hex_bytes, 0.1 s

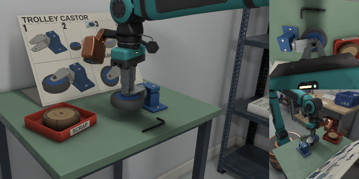R -9 277 778, 1 100 0, -51 0 -86, 20. Camera 1216, 1 34 94, 100 -4 0

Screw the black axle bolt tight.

80080180080B805555D1A
